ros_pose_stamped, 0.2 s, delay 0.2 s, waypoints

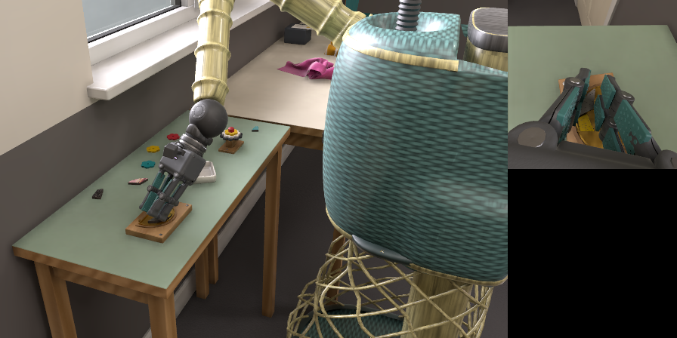R 500 316 58, 29 62 -73, 91 -42 0, 18. Camera -25 1136 680, 30 -82 -48, -94 -35 2
pose: {position: {x: 0.5003, y: 0.3162, z: 0.0575}, orientation: {x: -0.784, y: -0.500, z: -0.311, w: 0.197}}
gripper: {position: 0.0178}

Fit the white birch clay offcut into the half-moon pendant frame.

pose: {position: {x: 0.5007, y: 0.3151, z: 0.0554}, orientation: {x: -0.786, y: -0.496, z: -0.312, w: 0.197}}
gripper: {position: 0.0131}
